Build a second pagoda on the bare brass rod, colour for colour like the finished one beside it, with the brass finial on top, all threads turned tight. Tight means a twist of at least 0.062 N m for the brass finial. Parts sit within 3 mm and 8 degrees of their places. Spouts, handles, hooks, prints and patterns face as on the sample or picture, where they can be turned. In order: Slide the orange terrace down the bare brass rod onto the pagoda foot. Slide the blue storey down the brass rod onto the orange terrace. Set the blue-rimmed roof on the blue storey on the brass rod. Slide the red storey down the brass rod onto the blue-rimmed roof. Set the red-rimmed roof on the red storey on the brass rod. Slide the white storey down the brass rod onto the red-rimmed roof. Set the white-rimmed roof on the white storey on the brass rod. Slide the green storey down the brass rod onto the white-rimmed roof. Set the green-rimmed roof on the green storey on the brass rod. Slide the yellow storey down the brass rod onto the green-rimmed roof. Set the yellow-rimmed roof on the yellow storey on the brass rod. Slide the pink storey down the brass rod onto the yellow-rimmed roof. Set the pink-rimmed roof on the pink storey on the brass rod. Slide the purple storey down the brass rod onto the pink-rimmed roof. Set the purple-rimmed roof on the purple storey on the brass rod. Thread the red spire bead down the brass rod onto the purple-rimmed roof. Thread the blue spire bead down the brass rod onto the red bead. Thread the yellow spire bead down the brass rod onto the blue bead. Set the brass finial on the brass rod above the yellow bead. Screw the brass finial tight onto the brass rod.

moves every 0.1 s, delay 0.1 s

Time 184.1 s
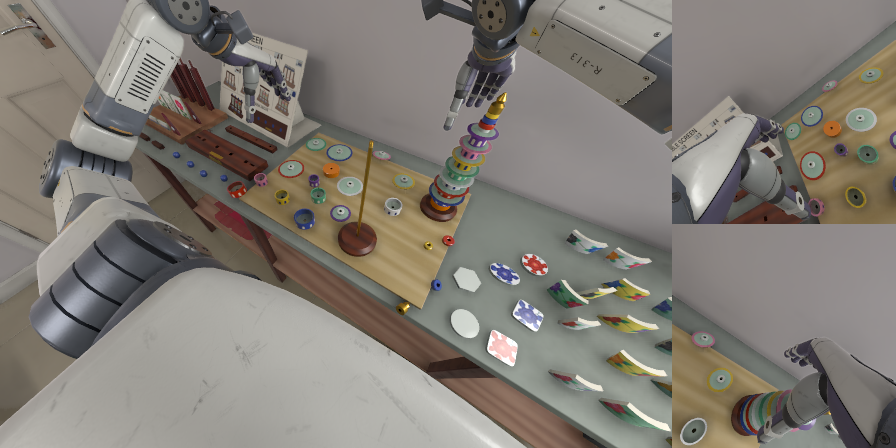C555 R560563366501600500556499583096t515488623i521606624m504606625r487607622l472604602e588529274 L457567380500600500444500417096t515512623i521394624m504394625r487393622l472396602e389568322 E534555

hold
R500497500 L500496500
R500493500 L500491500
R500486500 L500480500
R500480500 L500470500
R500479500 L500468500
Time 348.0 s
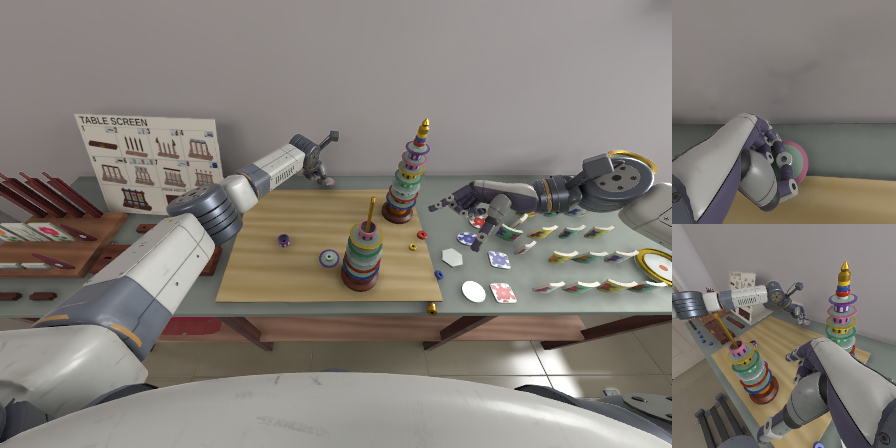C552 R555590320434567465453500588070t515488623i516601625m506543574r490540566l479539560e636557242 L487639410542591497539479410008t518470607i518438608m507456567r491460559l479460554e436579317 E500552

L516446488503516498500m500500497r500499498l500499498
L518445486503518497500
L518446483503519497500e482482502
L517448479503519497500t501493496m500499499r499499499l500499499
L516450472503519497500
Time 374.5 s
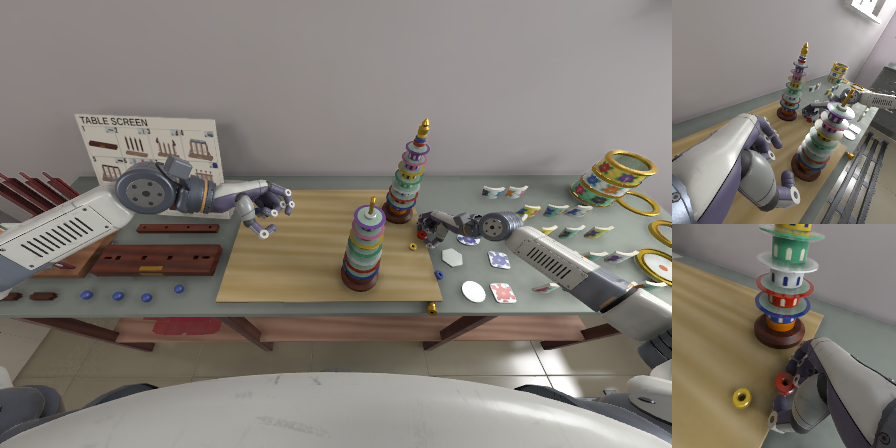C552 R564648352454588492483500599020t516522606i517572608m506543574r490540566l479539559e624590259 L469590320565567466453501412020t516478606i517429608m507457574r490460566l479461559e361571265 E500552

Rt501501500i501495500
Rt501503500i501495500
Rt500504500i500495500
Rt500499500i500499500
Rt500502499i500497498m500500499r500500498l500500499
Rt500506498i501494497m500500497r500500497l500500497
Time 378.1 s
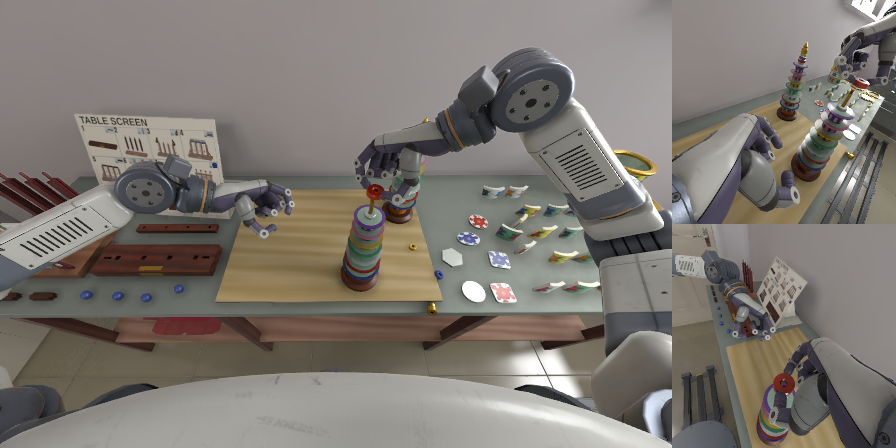C552 R511568319466588467430500571015t517526607i518566608m506545563r490542556l478542551e610572294 L469590320565567466453501412020t516478606i517429608m507457574r490460566l479461559e361571265 E500552

hold
R500503502
R500506503
R499510503
R499513501
R500517500
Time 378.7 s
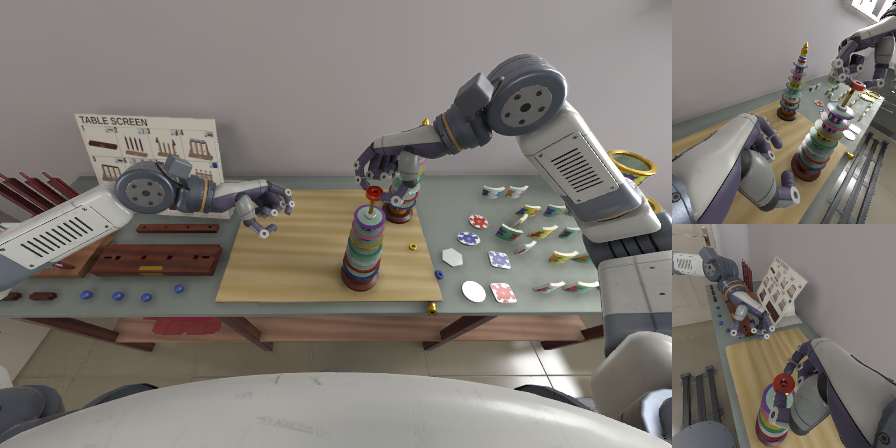C552 R511570320466588467430500571015t517526607i518566608m506545563r490542556l478542551e610574293 L469590320565567466453501412020t516478606i517429608m507457574r490460566l479461559e361571265 E500552

R501520500
R500520500
R500519499t500506497i500493497r500501500
R500513500t500502499i500498499
R500507500t500499500i500501500r500499500
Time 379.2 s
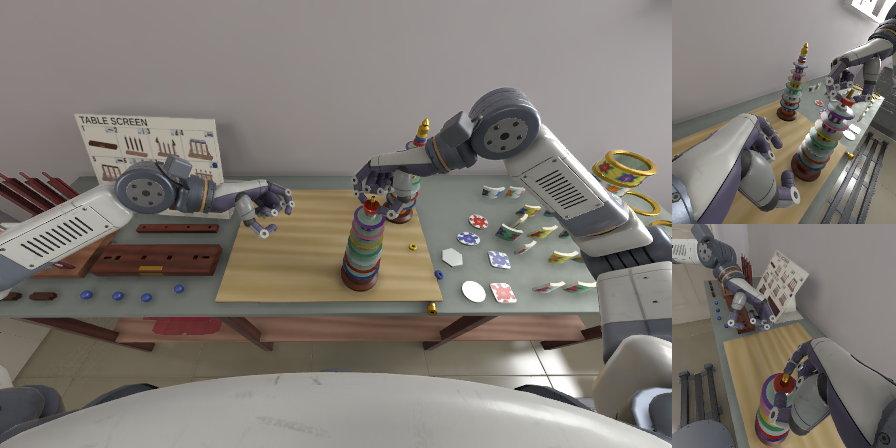C552 R511580320466588467430500571015t517526607i518566608m506545563r490542556l478542551e611578290 L469590320565567466453501412020t516478606i517429608m507457574r490460566l479461559e361571265 E500552

Rt500496501i501503500r500499500
Rt499494501i500505500
Rt498490500i499510499m500499505r500500503l500498504
Rt499495499i498507499m500498507r500499503l500499503
Rm500498507r500499507l501498506
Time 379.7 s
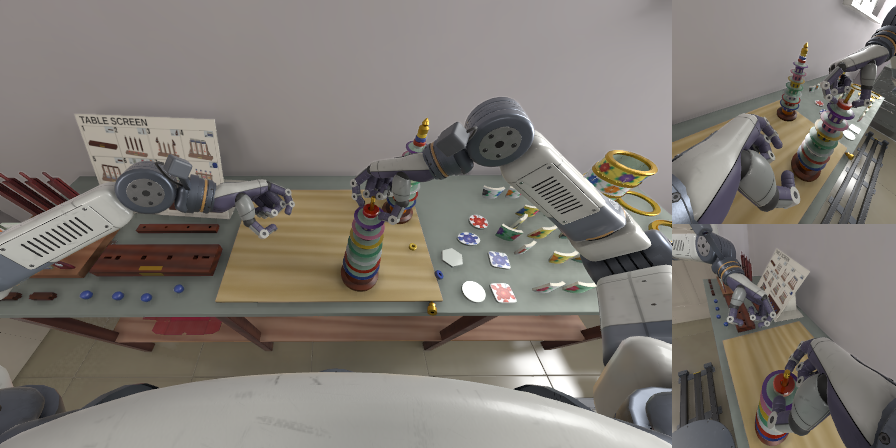C552 R511581320466588467430500571024t516519608i517573608m506545564r490542557l478541552e612579289 L469590320565567466453501412020t516478606i517429608m507457574r490460566l479461559e361571265 E500552

Rm500500506l500500503
Rt500501500m500500504l500500503
R502498502i500499500m500500503r500500502l500500502
R504493504r500500502
R512490511r500500502
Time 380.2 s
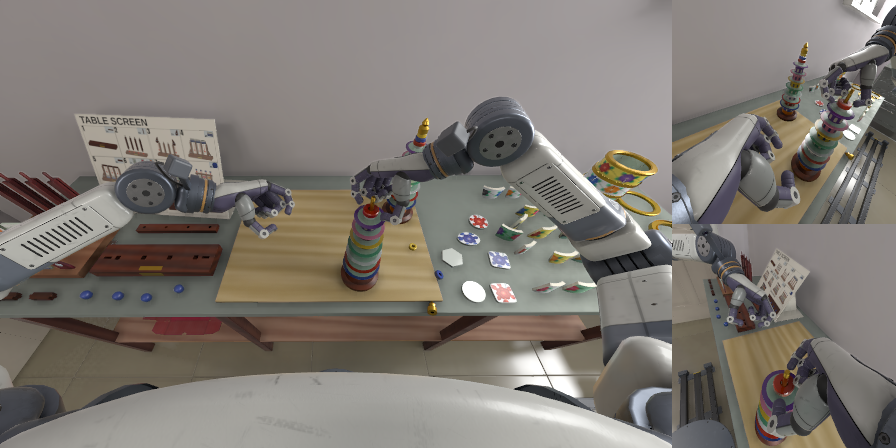C552 R511581320466588467430500571027t516518607i516576607m506543573r490540564l478540557e612579289 L469590320565567466453501412020t516478606i517429608m507457574r490460566l479461559e361571265 E500552

R522490520l501500501
R532499526500503500500
R539513524500508501500l500499501
R542528518500512501500l500499501
R543535513500514501500e529499455
